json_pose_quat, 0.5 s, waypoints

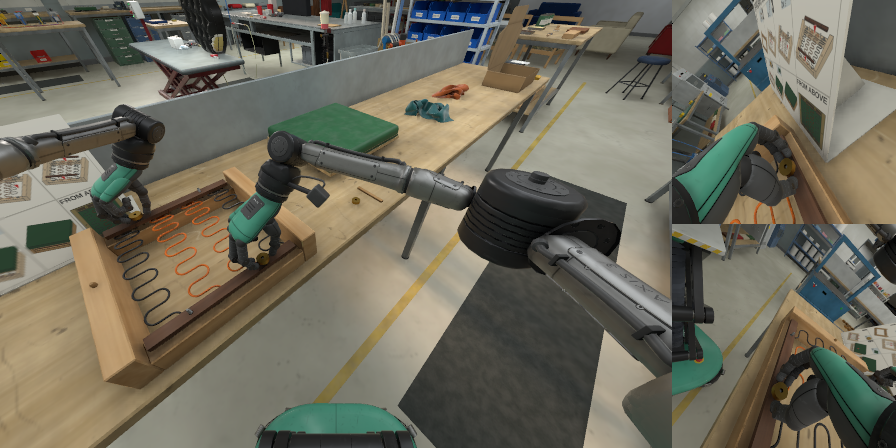R 420 152 84, -2 3 -100, -65 76 4, 28, tips 15 25 124, 23 68 125, 6 68 125, -10 40 66, -22 39 59. L 547 492 83, -4 3 -100, 64 -77 -5, 28, tips 15 -25 124, 24 -68 125, 7 -68 125, -10 -40 66, -21 -40 59. Base. Head 0 38. Camera 154 0 466, 68 0 -73, 0 -100 0
{"right": {"position": [0.420, 0.152, 0.084], "rotation": [0.007, 0.346, -0.938, -0.017], "gripper": 0.028, "thumb": [0.015, 0.025, 0.124], "index": [0.023, 0.068, 0.125], "middle": [0.006, 0.068, 0.125], "ring": [-0.010, 0.040, 0.066], "little": [-0.022, 0.039, 0.059]}, "left": {"position": [0.547, 0.492, 0.083], "rotation": [0.021, -0.941, -0.339, 0.016], "gripper": 0.028, "thumb": [0.015, -0.025, 0.124], "index": [0.024, -0.068, 0.125], "middle": [0.007, -0.068, 0.125], "ring": [-0.010, -0.040, 0.066], "little": [-0.021, -0.040, 0.059]}, "base": [0.000, 0.000, 0.000], "head": [0.000, 0.662]}

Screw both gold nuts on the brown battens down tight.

{"right": {"position": [0.419, 0.152, 0.084], "rotation": [0.006, 0.337, -0.941, -0.016], "gripper": 0.015, "thumb": [0.015, 0.030, 0.124], "index": [0.023, 0.063, 0.125], "middle": [0.006, 0.062, 0.125], "little": [-0.021, 0.039, 0.059]}, "left": {"position": [0.546, 0.492, 0.084], "rotation": [0.020, -0.943, -0.333, 0.011], "gripper": 0.015, "thumb": [0.015, -0.031, 0.124], "index": [0.024, -0.061, 0.125], "middle": [0.007, -0.061, 0.125], "little": [-0.022, -0.040, 0.059]}}
